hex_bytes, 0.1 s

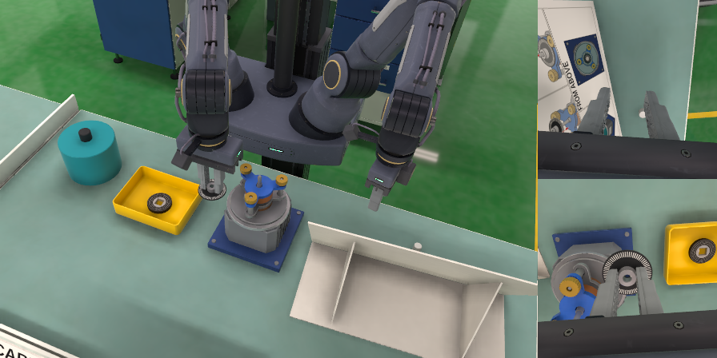R -78 717 627, 0 100 0, -94 0 35, 18. L 259 759 641, 0 100 0, 51 0 86, 37. Base. Camera 916, 3 74 67, 100 -4 0

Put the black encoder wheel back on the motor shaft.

74873178B800800800FF86FD8118857FF800553AAB800800800
